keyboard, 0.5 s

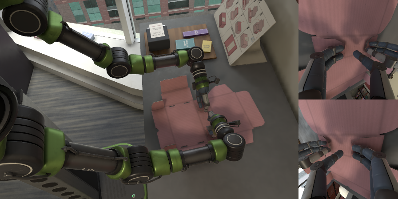R 165 956 466, -10 87 49, 18 50 -85, 21, tips 0 -21 145, 12 18 146, -12 18 146. L 148 955 555, 11 86 -49, 17 -50 -85, 23, tips 0 21 145, 12 -19 146, -12 -19 146. Base. Camera 1789, -10 84 54, 99 11 0

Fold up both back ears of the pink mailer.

R> d2 r49 s27 k3 z4 index 0 1 0 middle 0 1 0 L> a5 r46 w23 i3 j1 z3 middle 0 -2 1
